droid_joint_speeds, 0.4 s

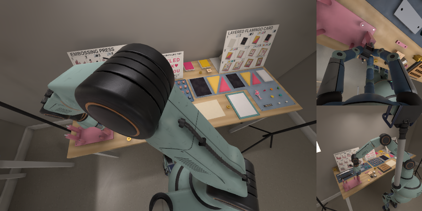R joints -62 37 88 -18 54 158, 275 473 129, 10 -8 -99, 9 -99 9, 18, tips 0 -25 148, 10 9 147, -10 9 147. Torso joints 267. Base. Camera 37 201 694, 47 -7 -88, -14 -99 0

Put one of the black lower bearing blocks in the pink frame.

[0.05, -0.04, 0.08, 0.11, -0.10, -0.10, 0.97, 0.000, 0.000, 0.000, 0.000, 0.000, 0.000, 0.000, 0.000, 0.000, 0.000, 0.000, 0.000, 0.000]
